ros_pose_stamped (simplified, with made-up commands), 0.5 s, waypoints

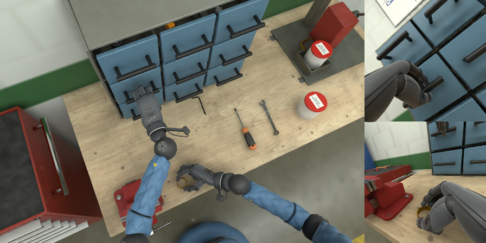R 463 18 35, 0 74 -67, 98 14 15, 32, tips 18 25 123, 26 69 124, 6 77 125, -13 40 59. L 766 29 251, 77 0 -64, -64 0 -77, 15, tips 17 -33 124, 25 -64 124, 6 -64 125, -14 -64 121. Camera 335 108 1111, 32 -17 -93, -42 -91 2
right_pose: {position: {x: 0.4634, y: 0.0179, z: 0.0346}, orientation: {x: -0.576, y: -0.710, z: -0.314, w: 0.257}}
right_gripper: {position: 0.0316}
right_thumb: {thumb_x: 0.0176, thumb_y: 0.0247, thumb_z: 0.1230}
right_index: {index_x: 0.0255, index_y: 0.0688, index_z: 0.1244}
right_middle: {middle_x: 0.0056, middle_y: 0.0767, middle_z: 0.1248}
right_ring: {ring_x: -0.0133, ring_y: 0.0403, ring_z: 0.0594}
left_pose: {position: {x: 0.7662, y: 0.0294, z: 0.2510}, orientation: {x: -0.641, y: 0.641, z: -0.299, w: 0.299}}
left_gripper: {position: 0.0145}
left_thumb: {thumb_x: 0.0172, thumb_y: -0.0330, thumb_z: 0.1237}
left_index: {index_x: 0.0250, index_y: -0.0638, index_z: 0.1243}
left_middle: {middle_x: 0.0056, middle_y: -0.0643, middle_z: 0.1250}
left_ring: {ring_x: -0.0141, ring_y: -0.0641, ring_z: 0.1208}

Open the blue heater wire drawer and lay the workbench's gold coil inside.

right_pose: {position: {x: 0.5242, y: -0.0220, z: 0.1085}, orientation: {x: -0.563, y: -0.722, z: -0.304, w: 0.263}}
right_gripper: {position: 0.0193}
right_thumb: {thumb_x: 0.0171, thumb_y: 0.0270, thumb_z: 0.1225}
right_index: {index_x: 0.0255, index_y: 0.0702, index_z: 0.1241}
right_middle: {middle_x: 0.0056, middle_y: 0.0701, middle_z: 0.1240}
right_ring: {ring_x: -0.0134, ring_y: 0.0423, ring_z: 0.0574}
left_pose: {position: {x: 0.7629, y: 0.0298, z: 0.2507}, orientation: {x: -0.641, y: 0.640, z: -0.299, w: 0.299}}
left_gripper: {position: 0.0000}
left_thumb: {thumb_x: 0.0200, thumb_y: -0.0617, thumb_z: 0.1120}
left_index: {index_x: 0.0241, index_y: -0.0496, index_z: 0.1195}
left_middle: {middle_x: 0.0056, middle_y: -0.0554, middle_z: 0.1209}
left_ring: {ring_x: -0.0141, ring_y: -0.0604, ring_z: 0.1198}
